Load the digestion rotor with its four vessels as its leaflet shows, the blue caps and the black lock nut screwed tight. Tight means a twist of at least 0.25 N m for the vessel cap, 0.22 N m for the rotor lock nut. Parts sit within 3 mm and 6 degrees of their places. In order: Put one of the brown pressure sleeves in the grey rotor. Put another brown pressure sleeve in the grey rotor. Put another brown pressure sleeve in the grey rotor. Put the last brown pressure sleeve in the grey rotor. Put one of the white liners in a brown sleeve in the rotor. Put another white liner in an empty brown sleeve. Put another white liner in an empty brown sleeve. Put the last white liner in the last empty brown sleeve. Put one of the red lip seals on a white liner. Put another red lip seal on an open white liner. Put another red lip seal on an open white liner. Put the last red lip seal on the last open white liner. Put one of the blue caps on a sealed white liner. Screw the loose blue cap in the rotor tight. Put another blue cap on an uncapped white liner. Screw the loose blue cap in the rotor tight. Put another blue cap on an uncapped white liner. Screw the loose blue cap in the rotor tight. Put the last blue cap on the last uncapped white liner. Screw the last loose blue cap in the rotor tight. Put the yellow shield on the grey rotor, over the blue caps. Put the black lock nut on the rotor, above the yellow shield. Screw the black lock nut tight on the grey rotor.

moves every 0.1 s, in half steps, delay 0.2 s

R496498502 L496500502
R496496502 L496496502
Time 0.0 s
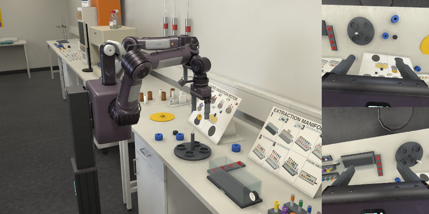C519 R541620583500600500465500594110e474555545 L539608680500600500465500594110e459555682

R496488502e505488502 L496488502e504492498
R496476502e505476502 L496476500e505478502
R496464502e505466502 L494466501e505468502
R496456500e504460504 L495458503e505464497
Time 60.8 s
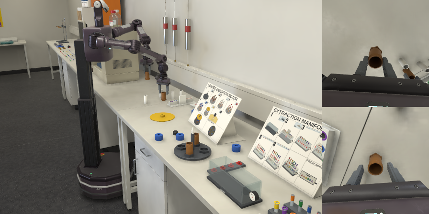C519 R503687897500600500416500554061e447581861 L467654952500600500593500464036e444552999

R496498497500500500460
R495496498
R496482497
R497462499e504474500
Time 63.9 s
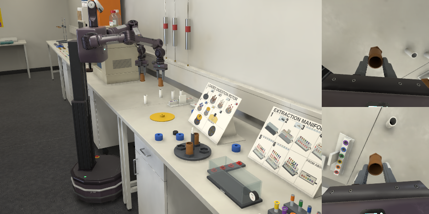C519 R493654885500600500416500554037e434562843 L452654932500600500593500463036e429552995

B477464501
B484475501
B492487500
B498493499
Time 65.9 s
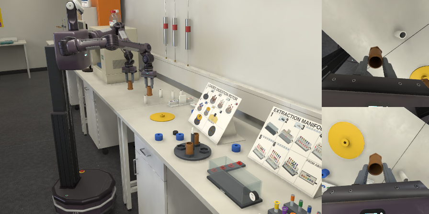C519 R477654820500600499416501554037e418563777 L437654867500600499593500464036e414552926

B522447499
B520451500
B516459500
B512471500
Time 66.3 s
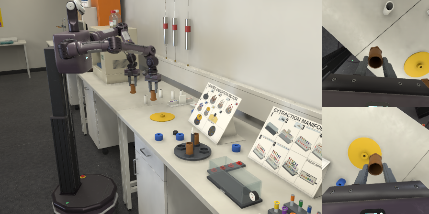C519 R485654791500600501416499554037e425563752 L445654839500600501593501464036e421552902

B507485500
R494496505 B504493500
B507488500
B514476500
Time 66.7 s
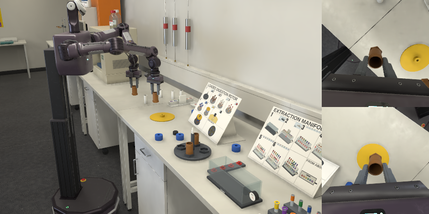C519 R488654784500600500416500554037e428563744 L448654831500600500593500464036e424552894

B521463500
B526455499
B529450499
B529450499
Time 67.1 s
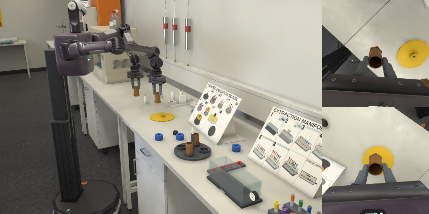C519 R496654766500600500416500554037e435563728 L456654813500600500593500464036e432552877

B526454500
B521463501
B515475501
B508487500
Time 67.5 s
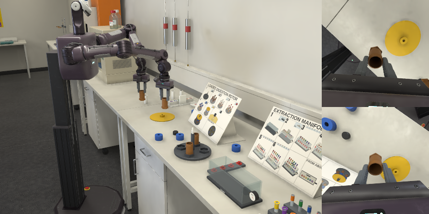C519 R505654746500600500416500554037e445563707 L465654793500600501593501464036e440552858

B504493500
B508488500
B517476500
B525464499
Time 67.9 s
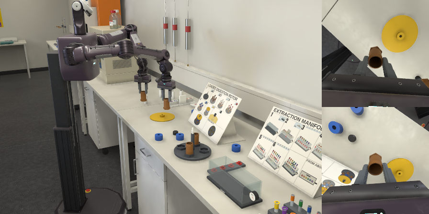C519 R506653744500600499416501554037e448563702 L466654791500600500593500464036e443552852

R508506476503502501500 B530456499
B532452499
B532452499
B529457500
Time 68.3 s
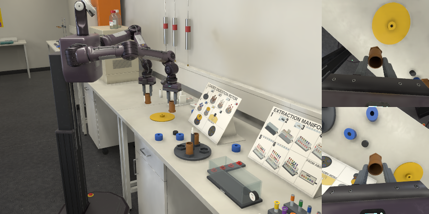C519 R520655718499600500417499555037e458563682 L480654766499600501593501463036e455552831

B524465501
B517476501
B508488500
B505494499
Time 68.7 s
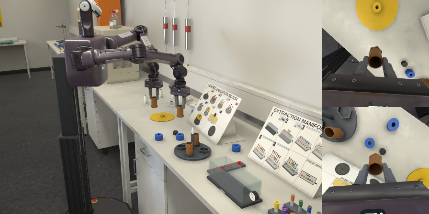C519 R527654706500600500416500555037e467563666 L487654753500600501593500464036e463552816

B509488500
R495498498 B518477500
B527465500
B533458499
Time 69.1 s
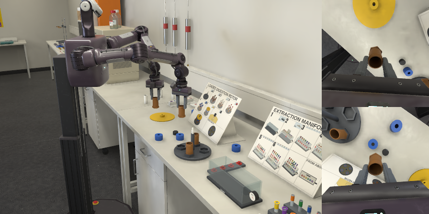C519 R529653703500600499416501555037e471563660 L489654750500600499593499464036e467552810

B536454499
B535454499
B532459500
B526467501
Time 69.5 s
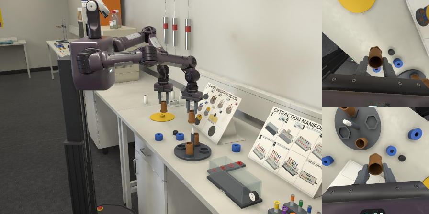C519 R545655677499600501417499555037e484563638 L505654725499600501593501463036e481552788

B517478501
B508489500
hold
hold
